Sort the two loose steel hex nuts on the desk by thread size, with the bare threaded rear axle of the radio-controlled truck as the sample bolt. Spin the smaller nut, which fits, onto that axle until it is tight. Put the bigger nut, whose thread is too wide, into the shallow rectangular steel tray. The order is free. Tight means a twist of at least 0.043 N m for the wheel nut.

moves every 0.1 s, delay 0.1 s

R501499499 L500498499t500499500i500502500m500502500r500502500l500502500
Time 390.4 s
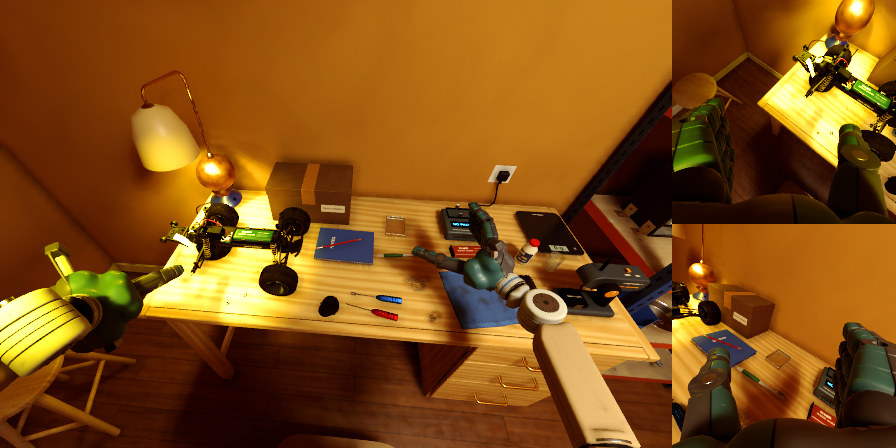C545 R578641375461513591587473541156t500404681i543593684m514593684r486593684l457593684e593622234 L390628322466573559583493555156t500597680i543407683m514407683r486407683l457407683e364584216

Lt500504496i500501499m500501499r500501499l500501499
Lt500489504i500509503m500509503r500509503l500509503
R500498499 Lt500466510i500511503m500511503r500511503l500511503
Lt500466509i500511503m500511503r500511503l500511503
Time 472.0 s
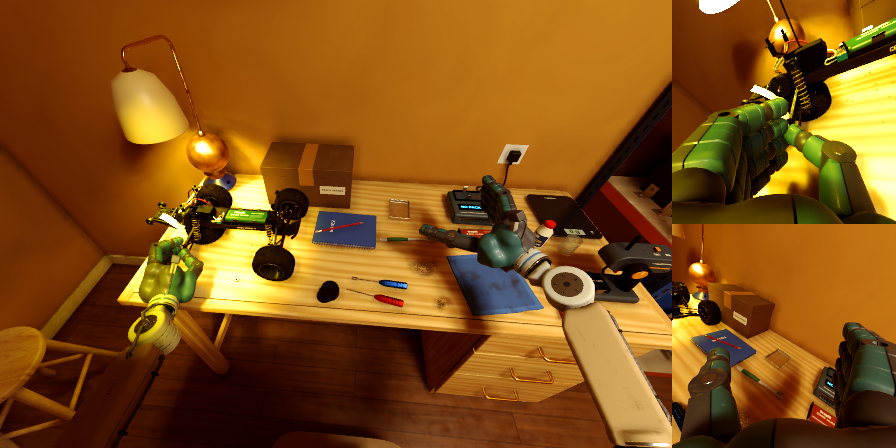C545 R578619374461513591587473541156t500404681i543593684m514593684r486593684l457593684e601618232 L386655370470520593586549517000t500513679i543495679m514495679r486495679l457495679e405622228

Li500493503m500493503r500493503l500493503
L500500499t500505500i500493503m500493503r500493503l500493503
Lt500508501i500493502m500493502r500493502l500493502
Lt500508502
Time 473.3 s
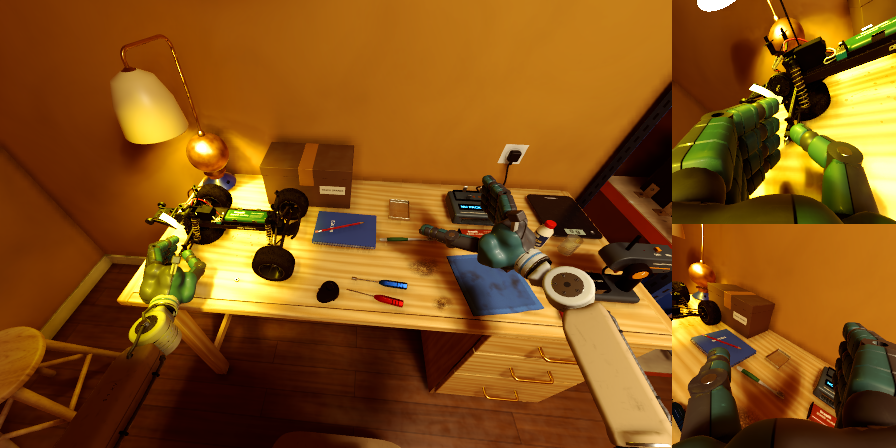C545 R578619374461513591587473541156t500404681i543593684m514593684r486593684l457593684e601618232 L386655369470521593586548517014t500523680i543483684m514483684r486483684l457483684e405622227

hold
L501498499
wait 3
L500502499
L500504499
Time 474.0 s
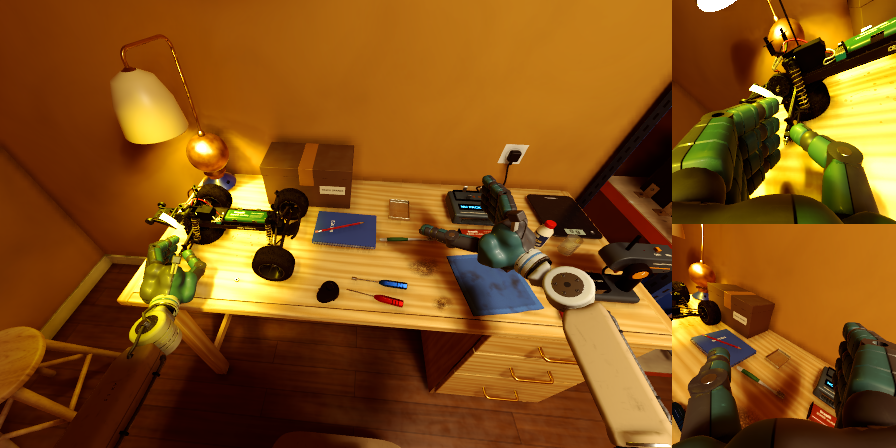C545 R578619374461513591587473541156t500404681i543593684m514593684r486593684l457593684e601618232 L387655369470521593586548517014t500523680i543483684m514483684r486483684l457483684e406622227

L500502500
hold
L500499499
hold
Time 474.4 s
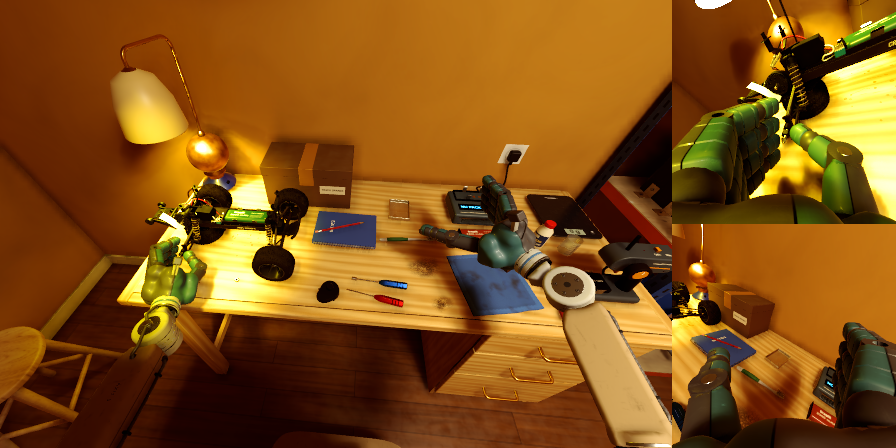C545 R578619374461513591587473541156t500404681i543593684m514593684r486593684l457593684e601618232 L387657369470521593586548517014t500523680i543483684m514483684r486483684l457483684e406622228

Lt500494500i500507497m500507497r500507497l500507497
hold
Lt500494500i500507497m500507497r500507497l500507497
Lt500493499i500507497m500507497r500507497l500507497
Lt500493499i500507497m500507497r500507497l500507497
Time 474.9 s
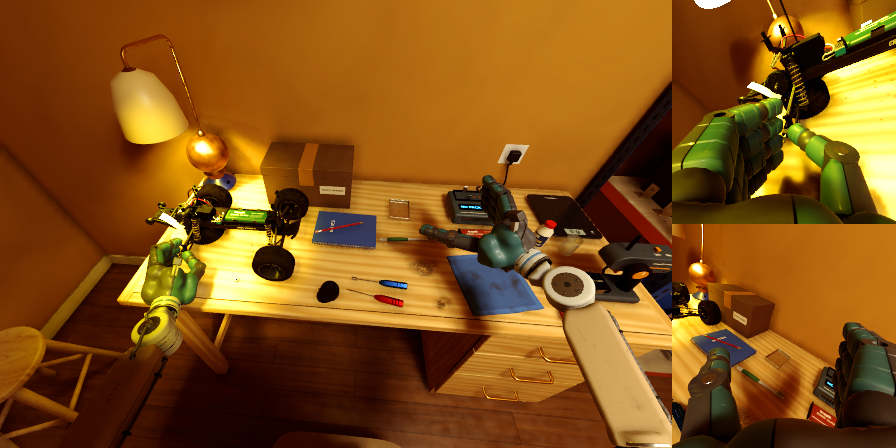C545 R578619374461513591587473541156t500404681i543593684m514593684r486593684l457593684e601618232 L387657369470521593586548517005t500519681i543488681m514488681r486488681l457488681e406622228

Lt500492499i500507497m500507497r500507497l500507497
Lt500492498r500507497
Lt500490496i500507497m500507497l500507497
Lt500488495
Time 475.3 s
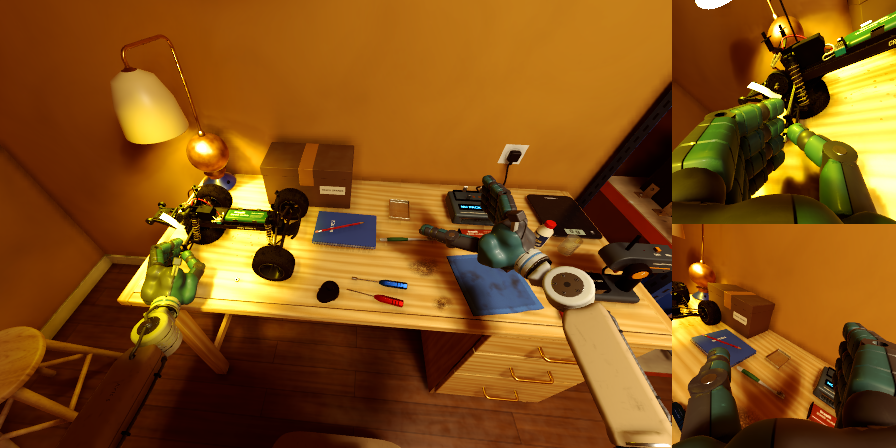C545 R578619374461513591587473541156t500404681i543593684m514593684r486593684l457593684e601618232 L387657369471521593586548516003t500519682i543490681m514490681r486490681l457490681e406622228

hold
hold
hold
L501499499
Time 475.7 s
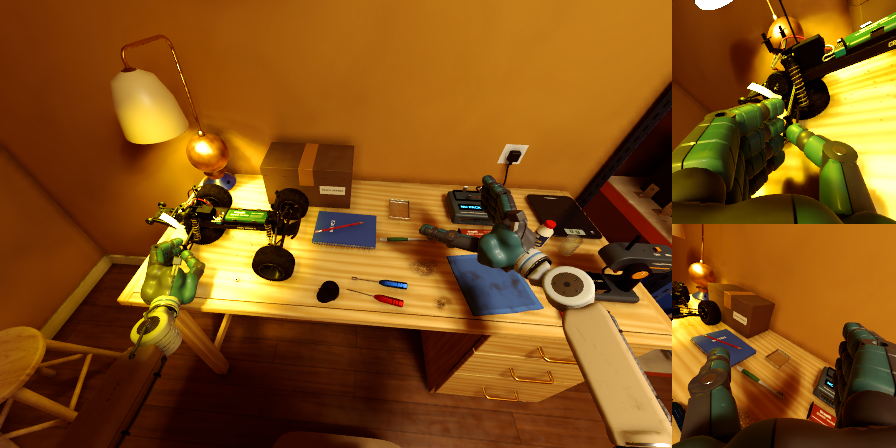C545 R578619374461513591587473541156t500404681i543593684m514593684r486593684l457593684e601618232 L387656370471520593586548516001t500517681i543490681m514490681r486490681l457490681e406622228

L501498499
L501497499
L501497499
L501497499
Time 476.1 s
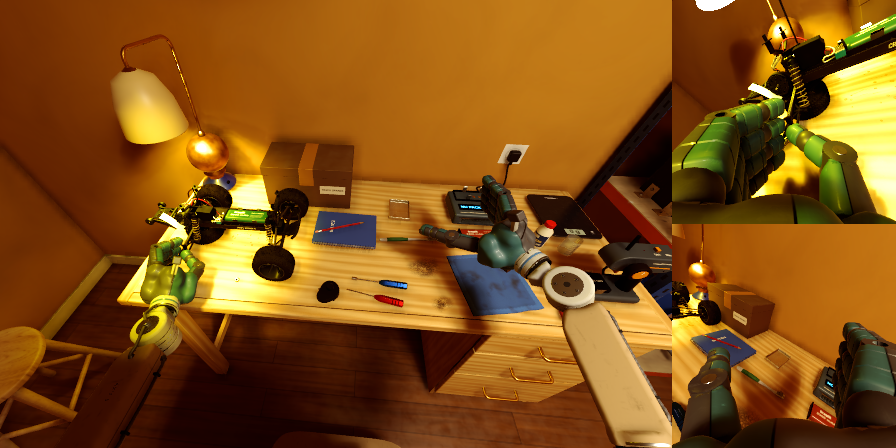C545 R578619374461513591587473541156t500404681i543593684m514593684r486593684l457593684e601618232 L387656370471521593586548516000t500517680i543491680m514491680r486491680l457491680e406622227

L501497499t500490496r500506498
Lt500490496i500506498m500506498r500506498l500506498
hold
Li500505498r500505498
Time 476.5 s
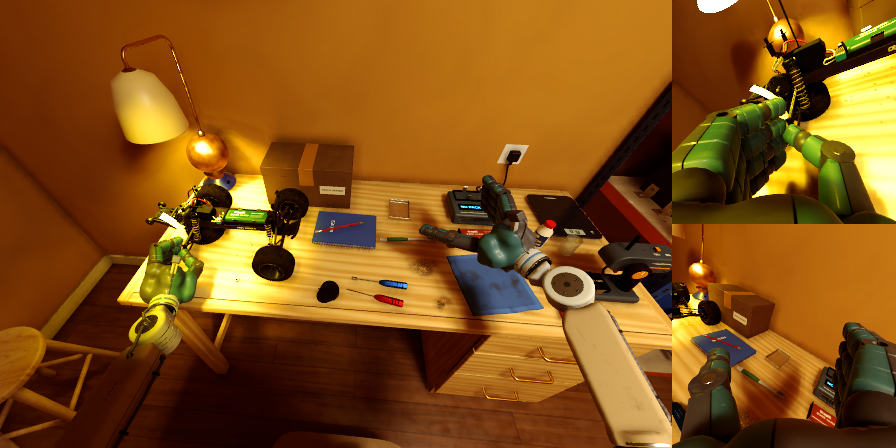C545 R578619374461513591587473541156t500404681i543593684m514593684r486593684l457593684e601618232 L387655370471520593586549516000t500512679i543493680m514493680r486493680l457493680e405622227

Li500505498m500505498r500505498l500505498
Lr500506498
hold
Li500505498m500505498l500505498
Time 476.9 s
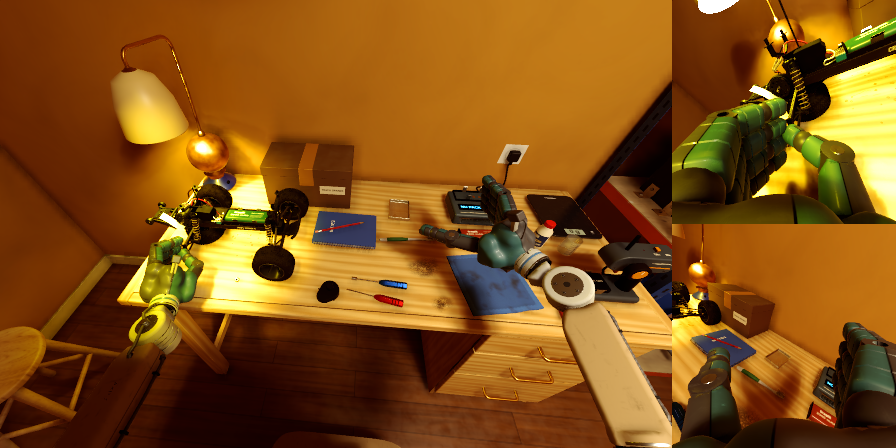C545 R578619374461513591587473541156t500404681i543593684m514593684r486593684l457593684e601618232 L387655370471520593586549517000t500511679i543493680m514493680r486493680l457493680e405622228

Lt500505500i500496500m500496500r500496500l500496500
Li500497500m500497500r500497500l500497500
Li500497500m500497500r500497500l500497500
L500500499t500506500i500496500m500496500r500496500l500496500
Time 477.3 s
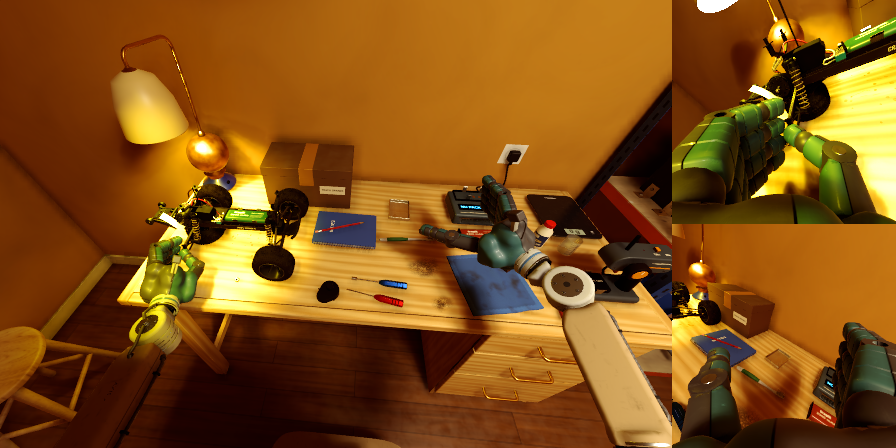C545 R578619374461513591587473541156t500404681i543593684m514593684r486593684l457593684e601618232 L387655370471521593586548516000t500514678i543490680m514490680r486490680l457490680e405622227

Lt500508501i500496500m500496500r500496500l500496500
Lt500509502i500495501m500495501r500495501l500495501
Lt500510502i500496501m500496501r500496501l500496501
Lt500505502i500498502m500498502r500498502l500498502
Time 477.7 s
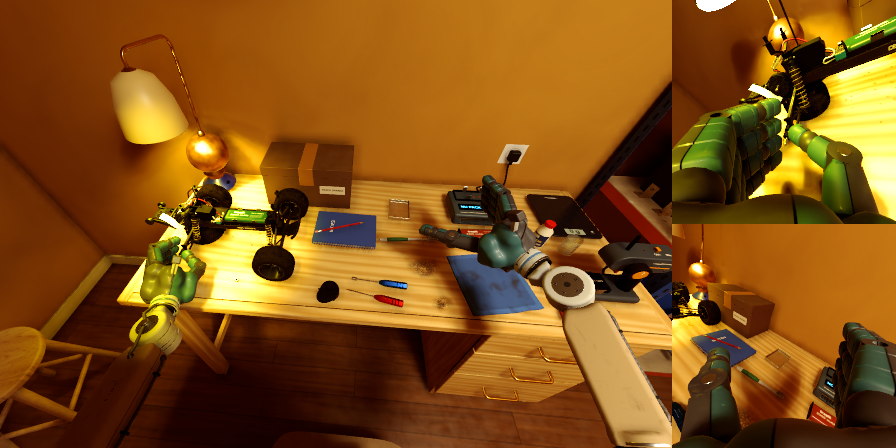C545 R578619374461513591587473541156t500404681i543593684m514593684r486593684l457593684e601618232 L387655369470521593586548517010t500521679i543485681m514485681r486485681l457485681e406622227

Lt500501501
hold
L500498499t500498500i500499501m500499501r500499501l500499501
Li500499501m500499501r500499501l500499501
hold
L500499499
L500502499
L500504499
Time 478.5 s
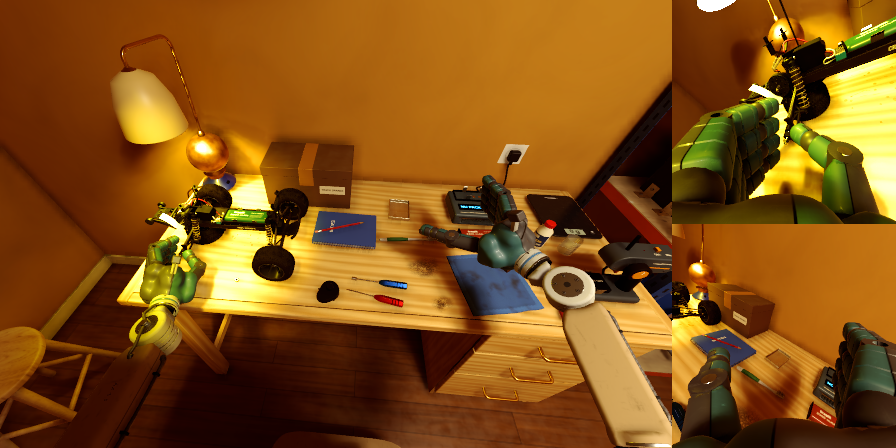C545 R578619374461513591587473541156t500404681i543593684m514593684r486593684l457593684e601618232 L387655369470521593586548517015t500523680i543483683m514483683r486483683l457483683e406622227

hold
hold
Lt500498500i500502500m500502500r500502500l500502500
Lt500494500i500507497m500507497r500507497l500507497
Li500507497m500507497r500507497l500507497
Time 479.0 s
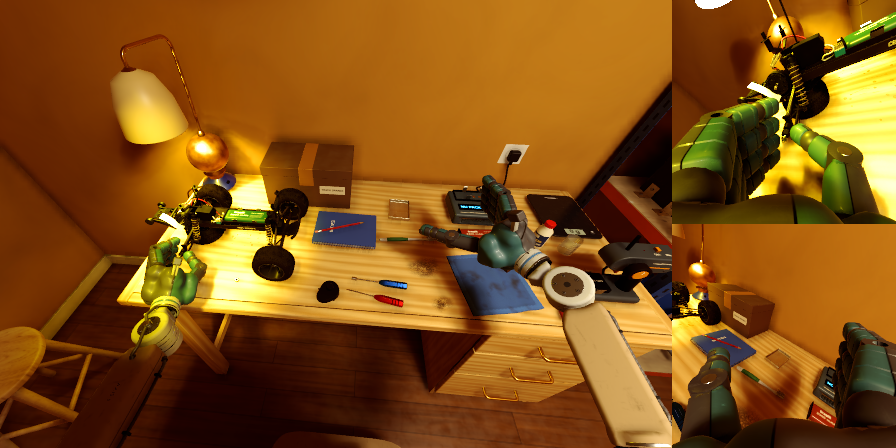C545 R578619374461513591587473541156t500404681i543593684m514593684r486593684l457593684e601618232 L387657369470521593586548517014t500523680i543483683m514483683r486483683l457483683e406622227

Lt500494500i500507498m500507498r500507498l500507498
Lt500493499i500506498m500506498r500506498l500506498
Lt500493499i500506498m500506498r500506498l500506498
Lt500492498i500506497m500506497r500507497l500506497
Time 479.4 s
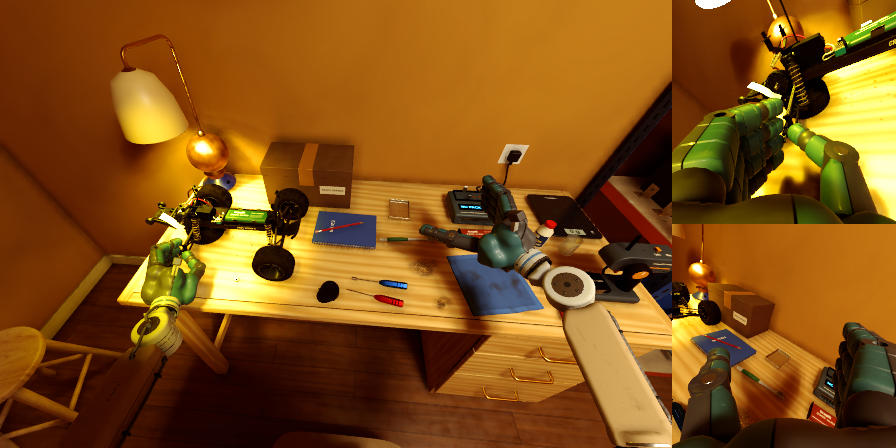C545 R578619374461513591587473541156t500404681i543593684m514593684r486593684l457593684e601618232 L387657369470521593586548517004t500519681i543489681m514489681r486489681l457489681e406622227

Lt500491498i500507497m500507497r500507497l500507497
Lt500490497
Lt500489496
Li500507497m500507497r500507497l500507497
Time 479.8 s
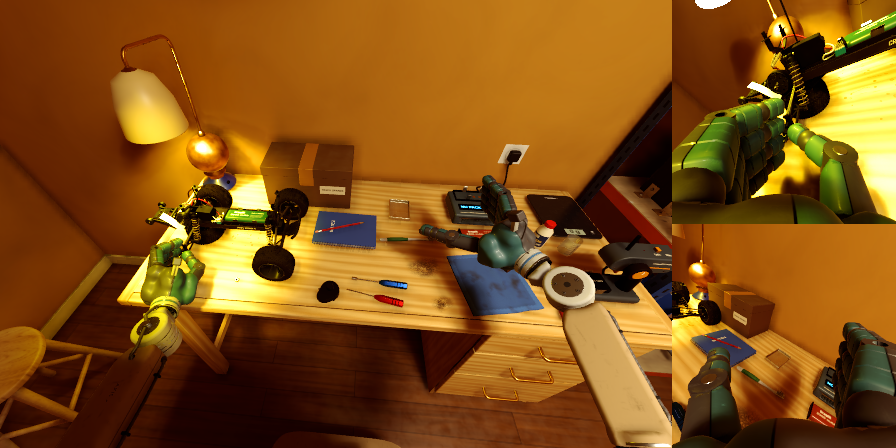C545 R578619374461513591587473541156t500404681i543593684m514593684r486593684l457593684e601618232 L387657369471521593586548516003t500519682i543490681m514490681r486490681l457490681e406622227

hold
Lt500489496
Lt500491496
L501498500
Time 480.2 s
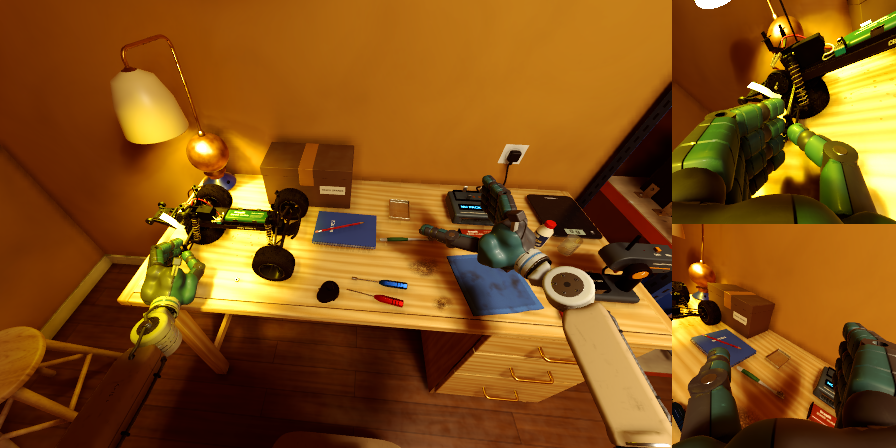C545 R578619374461513591587473541156t500404681i543593684m514593684r486593684l457593684e601618232 L387657369471521593586548516003t500519681i543490681m514490681r486490681l457490681e406622227

L501497500
L501496500t500490497
L501495500t500490497
L501495500
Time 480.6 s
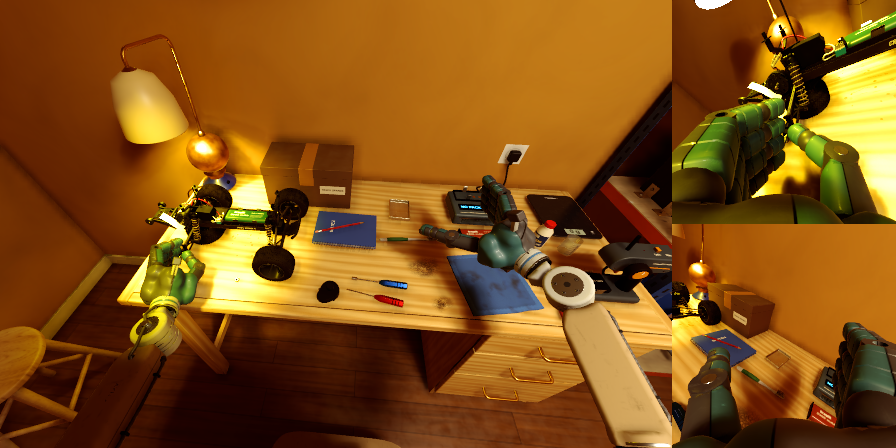C545 R578619374461513591587473541156t500404681i543593684m514593684r486593684l457593684e601618232 L387656369471521593586548516003t500519681i543491680m514491680r486491681l457491680e406622227

L501496499
L501498499i500506497m500506497r500506497l500506497
Lt500493497i500506498m500506498r500506498l500506498
Lt500493497
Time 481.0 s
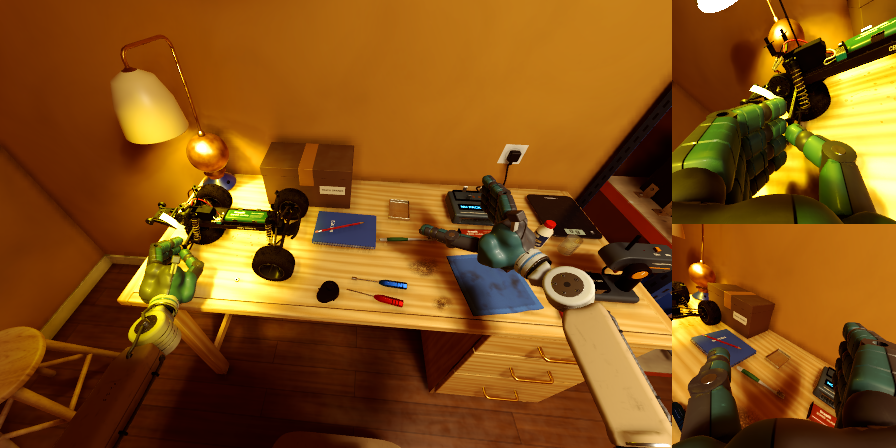C545 R578619374461513591587473541156t500404681i543593684m514593684r486593684l457593684e601618232 L386655370471521593586548516000t500515680i543493679m514493679r486493680l457493679e405622227

Lt500492497i500505499m500505499r500505499l500505499
hold
Lt500493497i500506498m500506498r500506498l500506498
Li500507497m500506497r500507497l500506497
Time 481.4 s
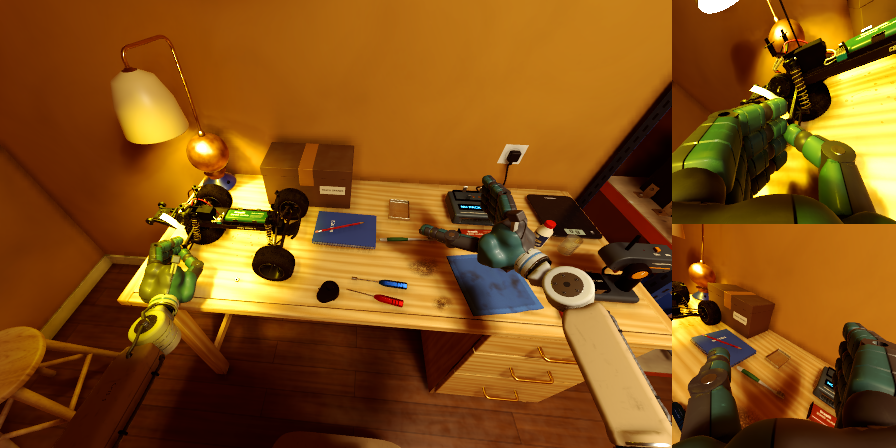C545 R578619374461513591587473541156t500404681i543593684m514593684r486593684l457593684e601618232 L386655370471520593586549516000t500513679i543494680m514494680r486494680l457494680e405622228

Lt500505499i500495501m500495501r500495501l500495501
Lt500504499i500494502m500494502r500494502l500494502
Lt500504499i500493503m500493503r500493503l500493503
Lt500506501i500493503m500493503r500493503l500493503
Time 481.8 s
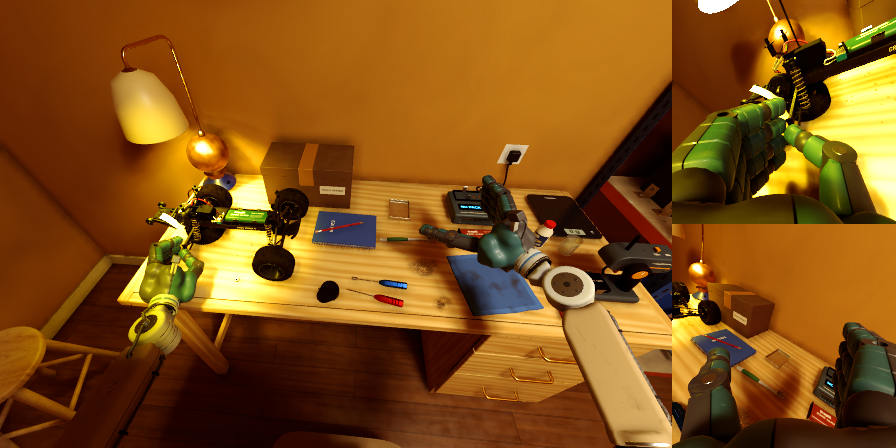C545 R578619374461513591587473541156t500404681i543593684m514593684r486593684l457593684e601618232 L387655370471521593586548516000t500514678i543491681m514491681r486491681l457491681e405622227

Lt500509502i500493502m500493502r500493502l500493502
Lt500511503
Li500497500m500497500r500497500l500497500
Lt500503502i500499500m500499500r500499500l500499500
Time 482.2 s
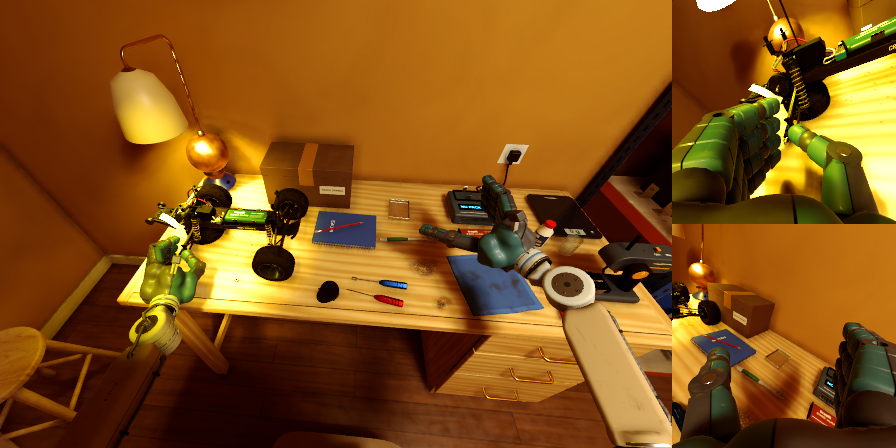C545 R578619374461513591587473541156t500404681i543593684m514593684r486593684l457593684e601618232 L387655369470521593586548517013t500521679i543483684m514483684r486483684l457483684e405622227

Lt500499501
Lt500498500
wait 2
L500501499
L500504499
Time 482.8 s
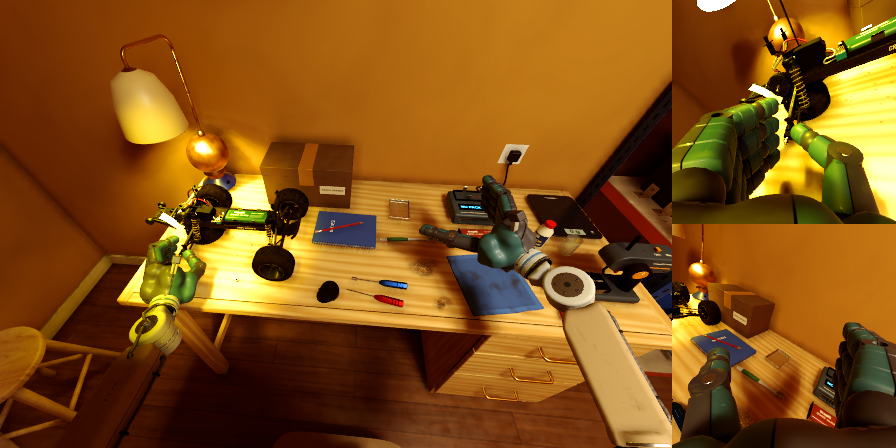C545 R578619374461513591587473541156t500404681i543593684m514593684r486593684l457593684e601618232 L387655369470521593586548517016t500524681i543482684m514482684r486482684l457482684e405622227

hold
L501500499
hold
hold
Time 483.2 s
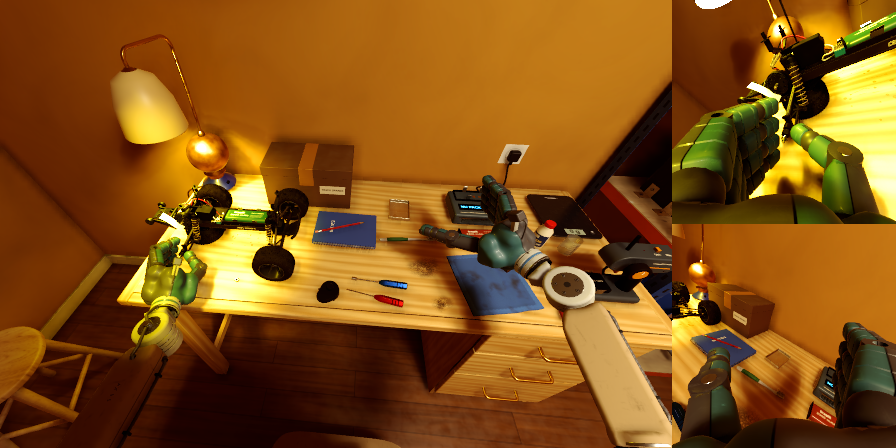C545 R578619374461513591587473541156t500404681i543593684m514593684r486593684l457593684e601618232 L387657369471521593586548517016t500524681i543482684m514482684r486482684l457482684e406622227

Lt500493500i500506498m500506498r500506498l500506498
Li500507497m500507497r500507497l500507497
Lt500493499i500507497m500507497r500507497l500507497
Lt500492498i500507497m500507497r500507497l500507497
Lt500492498i500507497m500507497r500507497l500507497
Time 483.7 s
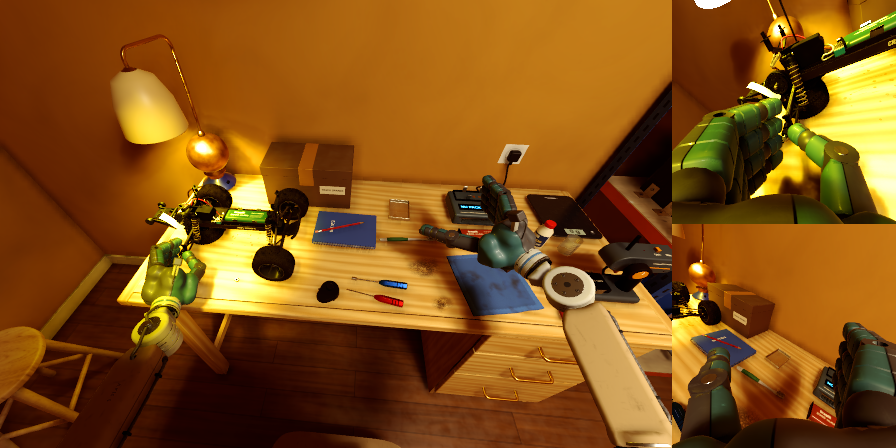C545 R578619374461513591587473541156t500404681i543593684m514593684r486593684l457593684e601618232 L387657369470521593586548517006t500519681i543488682m514488682r486487682l457488682e406622227

Lt500492498i500507497m500507497r500507497l500507497
Lt500492498
Lt500491497i500507497r500507497
Lt500490497m500506498l500506498
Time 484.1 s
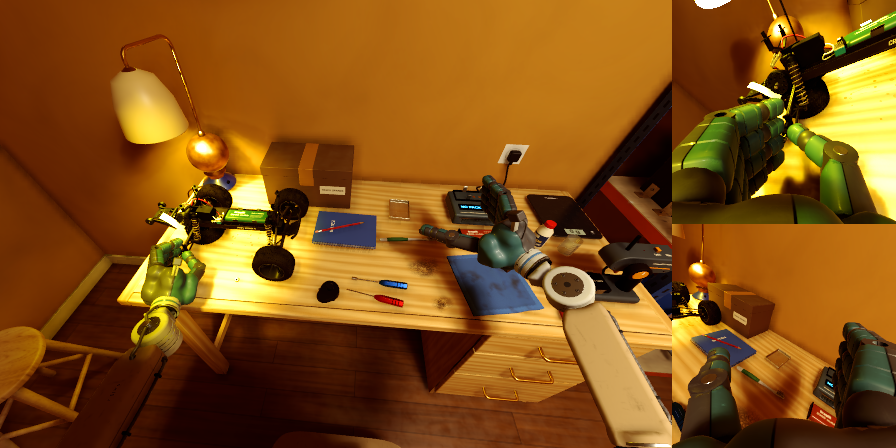C545 R578619374461513591587473541156t500404681i543593684m514593684r486593684l457593684e601618232 L387657369471521593586548516003t500519681i543490681m514490681r486490681l457490681e406622227

Lt500489496
hold
Lm500506497l500506497
hold
L501497500
L500496499
L501495499
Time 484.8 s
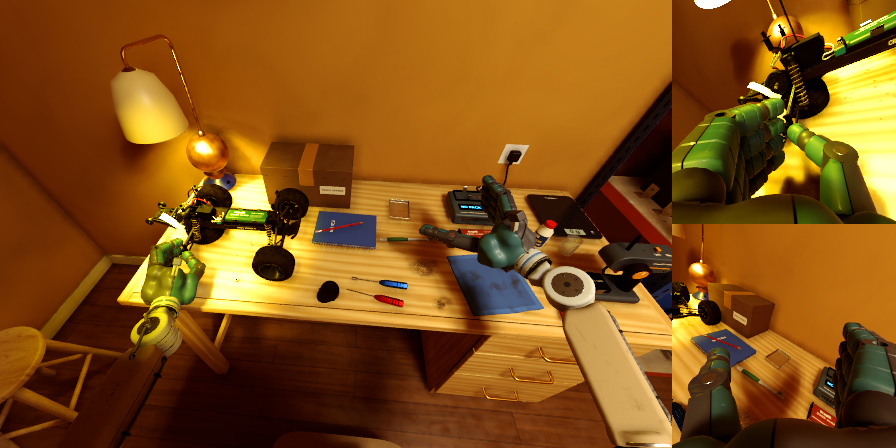C545 R578619374461513591587473541156t500404681i543593684m514593684r486593684l457593684e601618232 L387657369471521593586548516003t500519681i543490681m514490681r486490681l457490681e406622227

L501495500t500490497m500506498l500506498
L501496499t500490496i500506498r500506498
L501497499t500492497
Lr500505498
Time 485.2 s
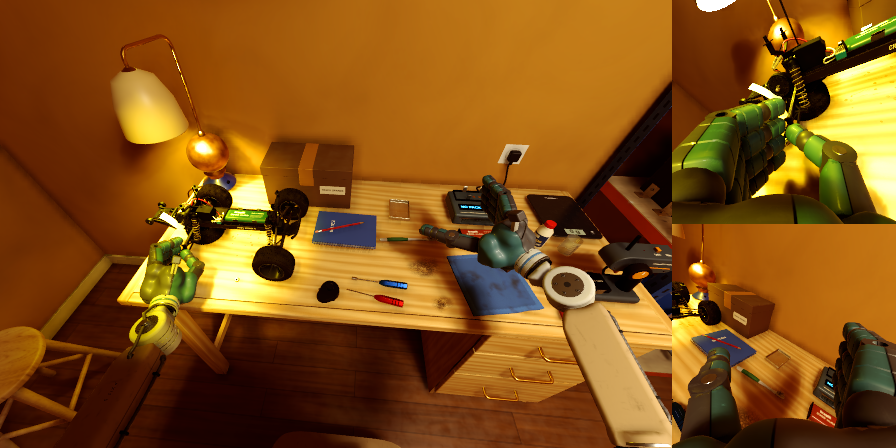C545 R578619374461513591587473541156t500404681i543593684m514593684r486593684l457593684e601618232 L387655369471521593586548516000t500516680i543492680m514492680r486491680l457492680e406622227

Li500505498m500505498r500506498l500505498
Lt500492497
Li500505498m500505498l500505498
L501499499t500501498i500496500m500496500r500496500l500496500
